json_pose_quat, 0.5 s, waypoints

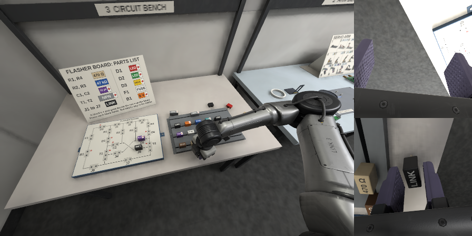R 375 -220 27, 0 0 -100, -100 -5 0, 28. L 526 452 264, 0 0 -100, 64 -77 0, 94. Base. Head -25 52. Camera 228 -32 557, 56 -26 -79, -42 -91 0
{"right": {"position": [0.375, -0.220, 0.027], "rotation": [0.002, 0.725, -0.689, -0.001], "gripper": 0.028}, "left": {"position": [0.526, 0.452, 0.264], "rotation": [0.000, -0.940, -0.341, -0.002], "gripper": 0.094}, "base": [0.000, 0.000, 0.000], "head": [-0.435, 0.906]}

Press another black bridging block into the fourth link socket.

{"right": {"position": [0.375, -0.220, 0.016], "rotation": [0.002, 0.728, -0.686, -0.001], "gripper": 0.000}}
